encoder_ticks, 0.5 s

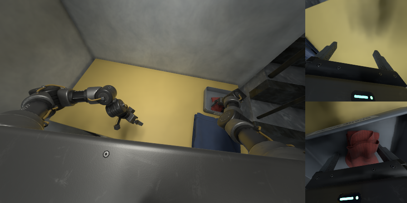R joints 36 9 32 38 22 -66 -44, 574 -492 821, 12 -2 -99, 15 99 0, 110. L joints 48 39 -83 121 -66 -40 123, 353 150 943, 12 -29 -95, 54 82 -18, 110. Torso joints 944. Base. Camera 116 7 1623, 49 5 -87, 11 -99 0
2460,2155,2409,2480,2296,1298,1550,110,2590,2487,1098,3425,1303,1589,3446,110,944,0,0,2048

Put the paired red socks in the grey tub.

2431,2136,2344,2633,2369,1173,1527,110,2590,2487,1098,3424,1303,1589,3446,110,944,0,0,2048
